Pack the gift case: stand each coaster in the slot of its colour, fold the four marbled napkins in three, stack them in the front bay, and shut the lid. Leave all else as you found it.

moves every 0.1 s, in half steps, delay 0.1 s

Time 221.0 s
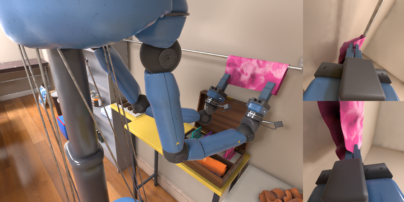C526 R624559418543415529430448451006e522611376 L593561451548418531432442454006e486600448

R494506490489520520500 L496504493489520520500
R494506490488518523500 L498504491490520522500
R494506490488518523500 L498504491488520523500
R494506487488516523500 L496504493490518525500
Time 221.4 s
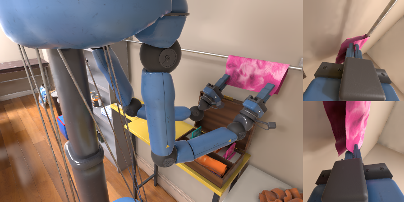C526 R623560416560426530434433466006e512612373 L592561450566430529437428471006e475605449

R494508487490514525500 L496506493491514523500
R494508490489510528500 L496506493491510523500
R494508490488506529500 L498506494491508526500
R494508490488504529500 L499506496491506526500
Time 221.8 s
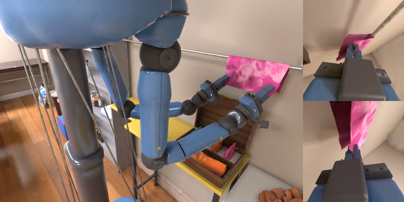C526 R621562413576442528445419479006e503612370 L591563448580446526449416483006e468608451

R492510491489502530500 L499506496491504526500
R492510491489502530500 L499506496494502526500
R492508491489502528500 L498506494494502526500
R493508492492502525500 L499506496494502521500
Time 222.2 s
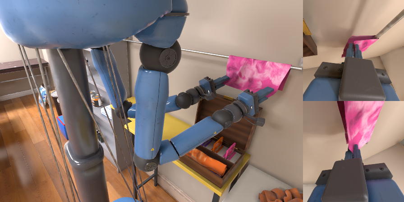C526 R620564411588463531465407488006e497612368 L591564447590464526466407490006e464609451

R495506494494502518500 L500506497496502517500
R498504494495500512500 L499506498498500513500
R499502496497500508500 L499504498497500508500
hold
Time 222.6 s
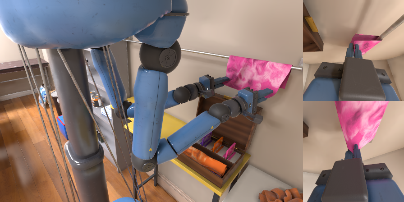C526 R618565410592477531479403493006e495611368 L591565446594477525478403494006e464609450

hold
hold
hold
hold
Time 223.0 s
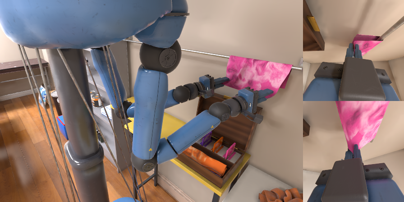C526 R618565409593479531480402493006e495611368 L591565446594479526480402495006e464609450

hold
hold
B498500500
B490499500
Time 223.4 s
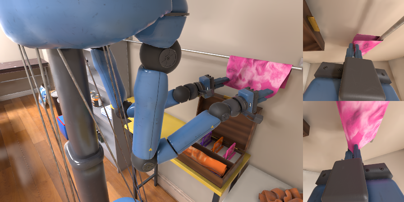C526 R618565409593479531480402493006e495611368 L591565446594479526480402495006e464609450

L499498498 B476497500
R493496495 B462496500
B451495500
B444495499
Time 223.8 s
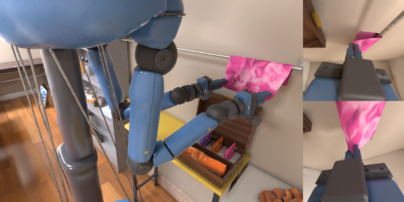C526 R614566405593480531480402494006e489611361 L586566441595480526480402495006e458609444

B441494499
B443494500
B449494500
B458496500
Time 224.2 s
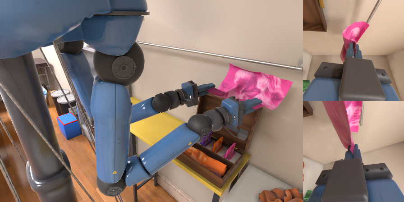C526 R592565384593479531480402493006e470611343 L564564421594479525479402495006e439609426

B470497500
B484498500
hold
hold
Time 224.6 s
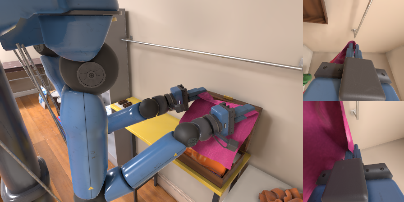C526 R582565374593478531480402493006e460611333 L554564411594479525479402494006e429609416

hold
hold
hold
hold
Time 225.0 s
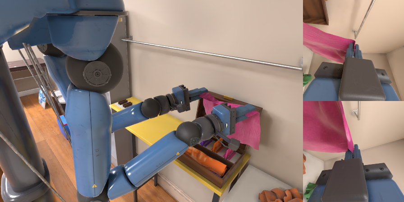C526 R584566376593479531480402494006e460611334 L556566413594479525480402495006e429609417

hold
hold
hold
hold
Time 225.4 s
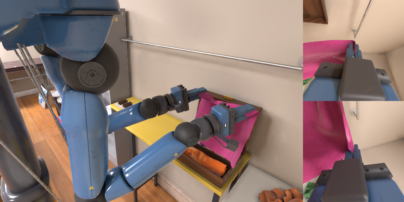C526 R582565375593479531480402493006e460611333 L555565411594479525480402495006e429609416

hold
hold
hold
hold
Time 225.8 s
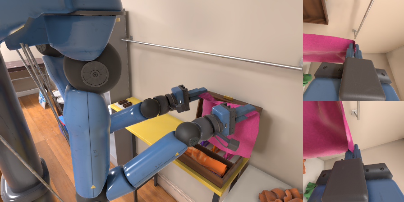C526 R583565375593479531480402494006e460611334 L555565412594479525480402495006e429609416

hold
hold
hold
hold
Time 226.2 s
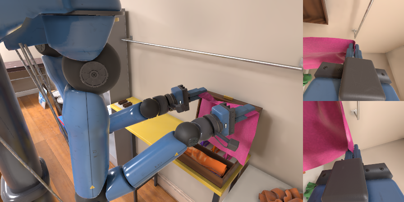C526 R583565375593479531480402493006e460611334 L555565412594479525480402495006e429609416

hold
hold
hold
hold
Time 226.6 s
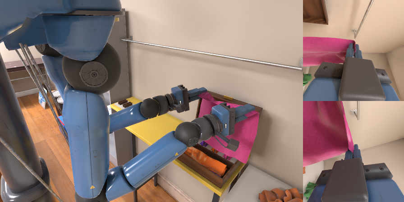C526 R583565375593479531480402493006e460611334 L555565412594479525480402495006e429609416

hold
hold
hold
hold
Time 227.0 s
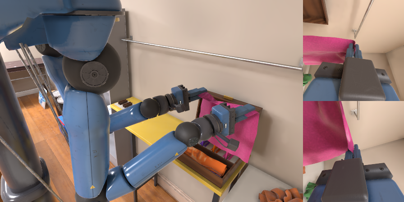C526 R583565375593479531480402493006e460611334 L555565412594479525480402495006e429609416

hold
hold
hold
hold
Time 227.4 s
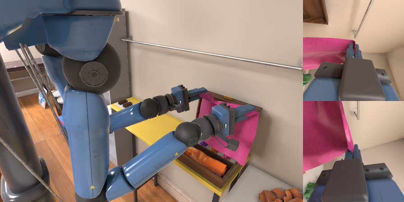C526 R583565375593479531480402493006e460611334 L555565412594479525480402495006e429609416

hold
hold
hold
hold
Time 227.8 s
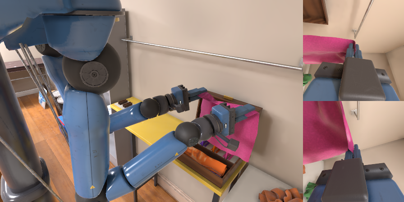C526 R583565375593479531480402493006e460611334 L555565412594479525480402495006e429609416

hold
hold
hold
hold
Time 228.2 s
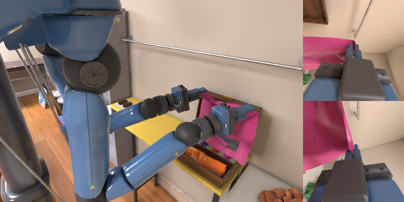C526 R583565375593479531480402493006e460611334 L555565412594479525480402495006e429609416

hold
hold
hold
hold
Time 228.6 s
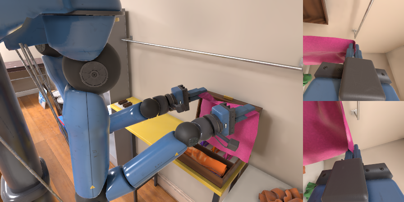C526 R583565375593479531480402493006e460611334 L555565412594479525480402495006e429609416

hold
hold
hold
hold
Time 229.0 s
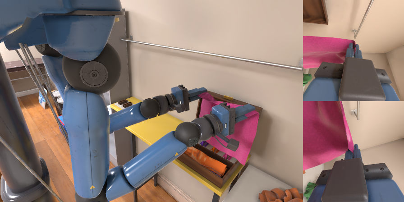C526 R583565375593479531480402493006e460611334 L555565412594479525480402495006e429609416

hold
hold
R500500503498500501500 L500500503500500503500
R501502504498498504500 L501502504498498504500
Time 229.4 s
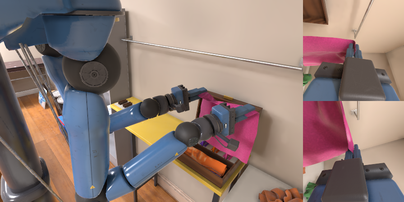C526 R583565375593479531480402493006e460611334 L555565412594479525480402495006e429609416

R504502507498496507500 L501502507497496505500
R504504510496496511500 L502504509496496511500
R505506515493494514500 L503506513495494515500
R506508519493492517500 L503508516494492518500
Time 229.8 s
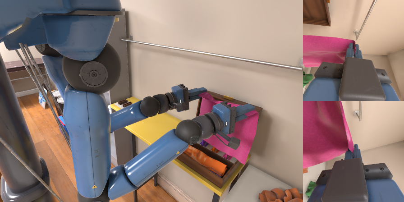C526 R584566377593484533485401495006e462612334 L556566413595485528485401496006e430609416

R508510522491490521500 L503510519493490519500
R508512525490490525500 L504512523491490523500
R508514528488488526500 L504514526489490528500
R509516532487488527500 L504518529488488529500
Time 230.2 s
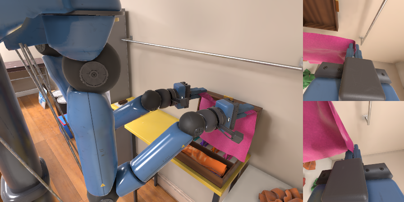C526 R585568381592501540500400501006e469612336 L556568417594501535500400501006e434607415

R509518532485488529500 L502518530487486527500
R507520533485488529500 L501518528487486527500
R506520532484488527500 L499520530486486530500
R505522533482488528500 L499522530485486529500
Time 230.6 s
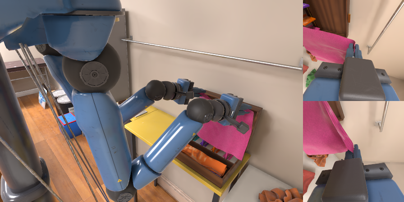C526 R587572389585524547520403512006e481612341 L557572424588524542521403512006e442604414

R505524533482488528500 L499522530484486527500
R503524531484488527500 L498524531484486527500
R503524531483488526500 L498524531484486527500
R501526531481490527500 L498526531483488526500
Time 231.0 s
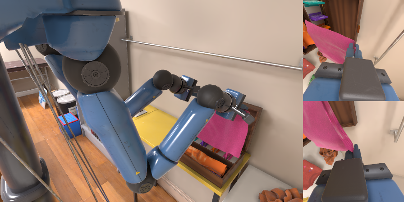C526 R588577396573546550538411527006e495609347 L557577430575547547539412526006e451600414

R499528530483490526500 L496528530483488526500
R499530530483490523500 L495528528484488524500
R499532527481490521500 L497530527484488522500
R497534524483492520500 L497534524484488519500
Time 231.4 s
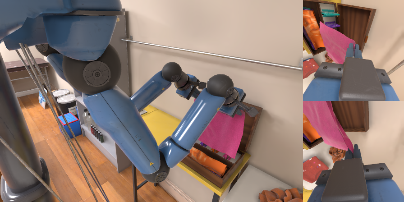C526 R588584403559566547551425542006e505604353 L556583437560566546552425541006e459595417

R497534521486494517500 L496536522486490517500
R499532520489494515500 L497532521489494515500
R497530515491496511500 L499530517491496511500
R498526513494498508500 L499526511492496509500
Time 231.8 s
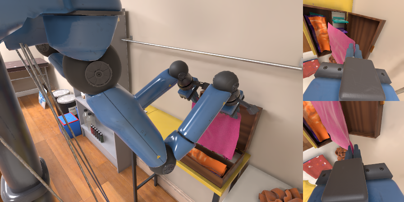C526 R588591407547578542557437552006e510601357 L556591442547578542558437552006e463592420

R498522510495498507500 L498522510
R500518506 L500518506497500503500
R500512503498500501500 L500514503
R500508503498500501500 L500508503498500501500
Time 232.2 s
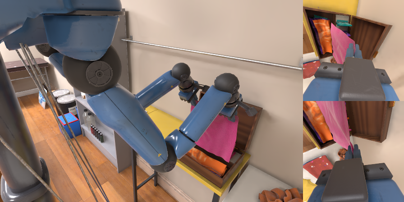C526 R588597410542581540560442556006e510601358 L556597444542582540560442556006e463592422

hold
hold
hold
hold
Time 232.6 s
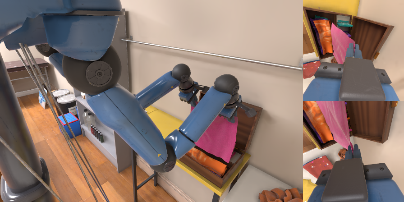C526 R588598410542582539560443556006e510601358 L556598445542582539560443556006e463592422

hold
hold
hold
hold
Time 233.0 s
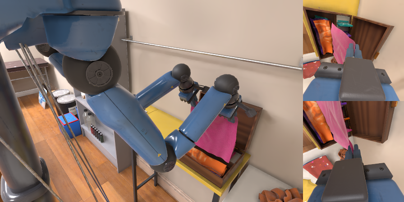C526 R588598410542582539560443556006e510601358 L556598445542582539560443556006e463592422

hold
hold
hold
hold
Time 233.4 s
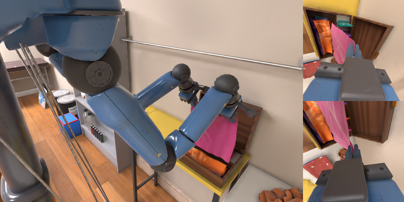C526 R588598410542582539560443556006e510601358 L556598445542582539560443556006e463592422

hold
hold
hold
hold
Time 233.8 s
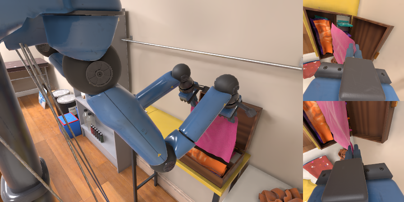C526 R588598410542582539560443556006e510601358 L556598445542582539560443556006e463592422

hold
hold
hold
hold
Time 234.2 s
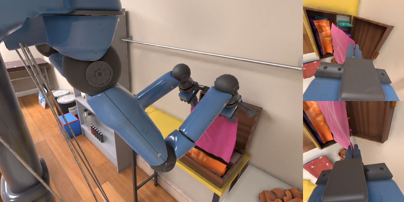C526 R588598410542582539560443556006e510601358 L556598445542582539560443556006e463592422

hold
hold
hold
R499506498 L497504500
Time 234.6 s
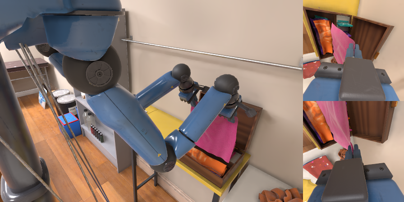C526 R588598410542582539560443556006e510601358 L556598445542582539560443556006e463592422

R499512498 L497512500
R496522498 L497522497
R495530497 L496532495
R492534494 L492536494
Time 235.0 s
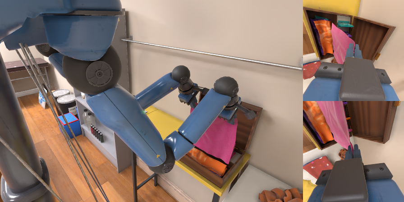C526 R588601410542582539560443556006e508602357 L555600445542582539560443556006e462593422

R488534489 L488532489
R483530483 L483528483
R479526479 L477526480
R475524477 L475524477
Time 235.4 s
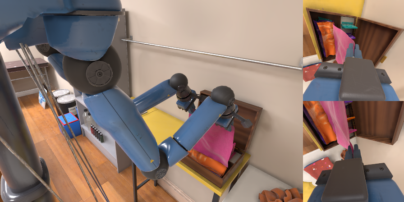C526 R585608408542582539560443556006e503605354 L553608442542582539560443556006e457596421

R473522475 L475522477
R473522475 L473524475
R475522477 L473524475
R475524477 L475522477
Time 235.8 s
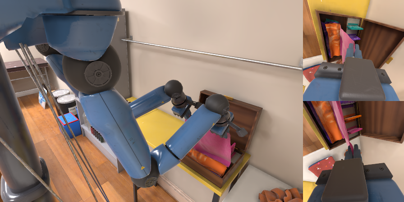C526 R580613402542582539560443556006e495608349 L547613437542582539560443556006e451600419

R475524477 L475522477
R475524477 L475522477
R475522477 L475524477
R475522477 L475522477
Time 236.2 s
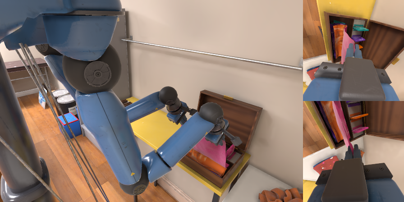C526 R574619397542582539560443556006e487611345 L542618432542582539560443556006e445603418

R475522477 L476520478
R480518480 L480520480
R485514486 L485516486
R493512495 L493512495
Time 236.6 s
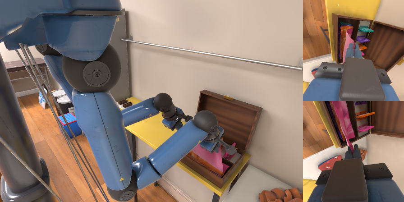C526 R569623392542582539560443556006e480612341 L537623427542582539560443556006e439606417

R503512503 L501512502
R511518509 L509518508
R515524514 L516524515
R519526518 L520526517
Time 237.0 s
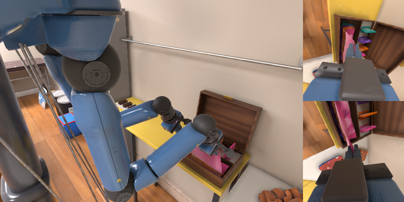C526 R569627393542582539560443556006e478612340 L537627427542582539560443556006e438606417

R520528520 L521526519
R523526520 L521526521
R524524522 L522524523
R524522524 L524522524
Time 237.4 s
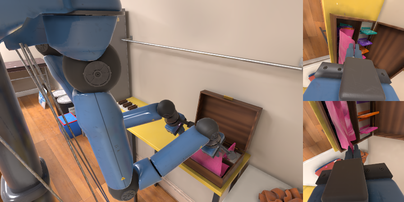C526 R574633397542582539560443556006e481612342 L541633431542582539560443556006e440605418

R522522523 L525522523
R524522522 L525522523
R525522523 L525522523
R525522523 L525522523
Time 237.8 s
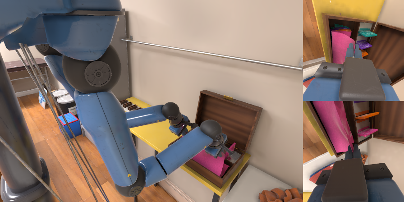C526 R579638402542582539560443556006e486611345 L547638437542582539560443556006e444604420

R525522523 L522522523
R522522523 L522522523
R522522523 L525522523
R525522523 L525522523
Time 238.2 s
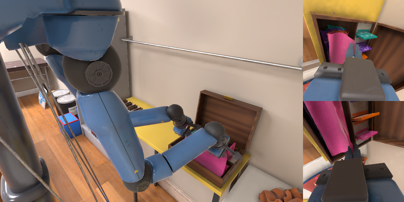C526 R585643407542582539560443556006e491610348 L552643442542582539560443556006e448602421

R524522522 L524522522
R520518520 L520520520
R517516517 L517514517
R511512509 L509512511
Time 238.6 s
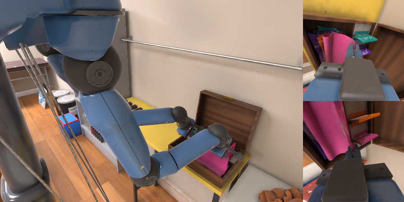C526 R590648412542582539560443556006e496608351 L558648447542582539560443556006e453599423

R503510503 L503510503
R496512498 L497512497
R492516494 L492516494
R487518488 L487520488
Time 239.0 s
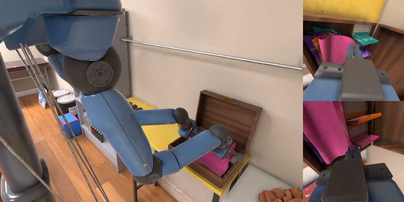C526 R592651414542582539560443556006e497607352 L559651448542582539560443556006e455598424

R483518483 L483518483
R480512480 L480510480
R477508480 L477508480
R476506478 L476506478
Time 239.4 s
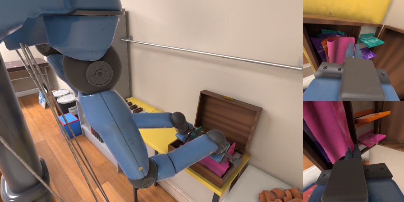C526 R588655410542582539560443556006e493609349 L556655445542582539560443556006e451600422

R476506478 L476506478
R479504479 L477504480
R480506480 L479506481
R485504486 L485504486
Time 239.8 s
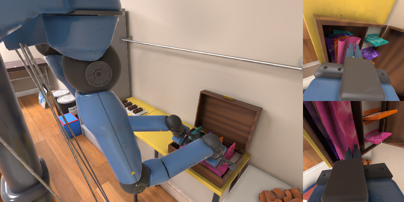C526 R583656406542582539560443556006e487610346 L550656440542582539560443556006e446603421

R491502492 L492502491
L496502495
R499500498
hold
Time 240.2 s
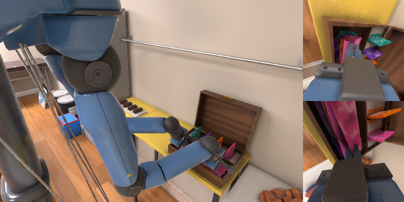C526 R581657403542582539560443556006e485611344 L548657438542582539560443556006e444604420

hold
hold
hold
hold
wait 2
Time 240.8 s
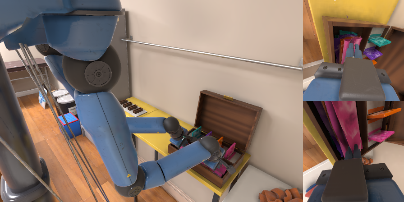C526 R581657403542582539560443556006e485611344 L548657438542582539560443556006e444604420

hold
hold
R500500500500500500513 L500498500500500500514
hold
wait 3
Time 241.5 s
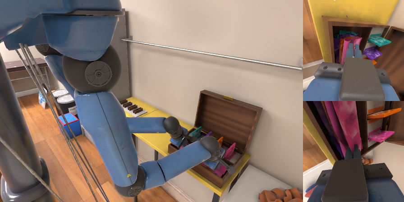C526 R581657403542582539560443556011e485611344 L548657438542582539560443556006e444604420

hold
hold
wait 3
R496496498 L497496497
R493492495 L495492497
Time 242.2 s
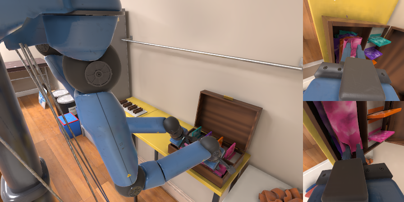C526 R581657403542582539560443556019e485611344 L548657438542582539560443556020e444604420

R491484492 L491484492
R488478489 L487478488
R485472486 L484474485
R483468483 L483470483
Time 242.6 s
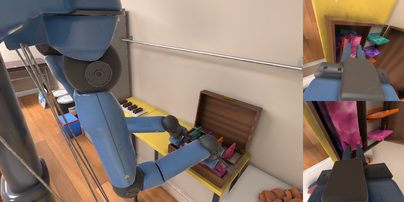C526 R579654402542582539560443556019e483611343 L547653436542582539560443556020e442605420

R481464482 L481464482
R481464482 L480462483
R484470485 L484470487
R489480491 L489480491
